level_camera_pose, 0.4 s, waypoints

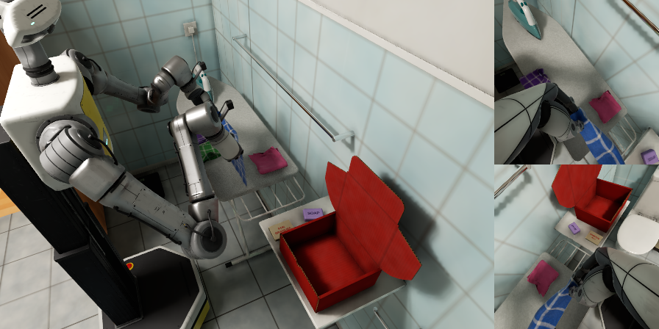R -86 720 832, -1 65 76, 53 65 -55, 0, tips 18 45 133, 24 57 135, 7 54 135, -11 52 131. L -160 719 1009, 53 65 -54, 2 -65 -76, 0, tips 18 -48 132, 25 -60 135, 7 -59 134, -11 -56 131. Base. Camera 999, -4 70 71, 100 6 0
R479680458499565576553565445000t500500500i500500500m500500500r500500500 L460680502553565446502435424000t500500500i500500500m500500500r500500500 B500500500

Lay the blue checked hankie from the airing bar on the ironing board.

R466689456485569570540569440000t501511496i500495497m500496498 L447689501540570440515431430000t500493497i499506498m500502499
